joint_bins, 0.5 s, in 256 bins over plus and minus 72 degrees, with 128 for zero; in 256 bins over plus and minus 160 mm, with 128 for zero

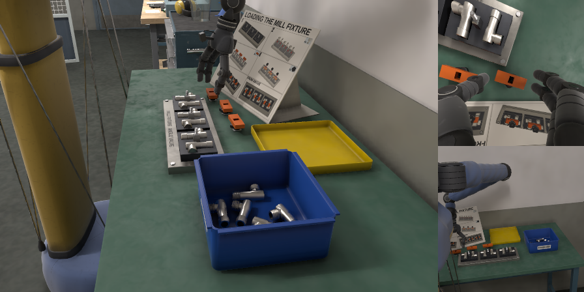R joints 80 26 -115 115 -70 -6 63, 482 -84 68, -26 -4 -96, -40 91 7, 88, tips 0 -56 176, 15 54 178, -15 54 178. Torso joints 938. Base. Camera 485 -1256 456, 2 88 -47, 100 -2 0

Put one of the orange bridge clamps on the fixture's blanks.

125 126 126 124 130 126 125 137 128 132 129 128 125 128 128 124 128 128 128 128 128
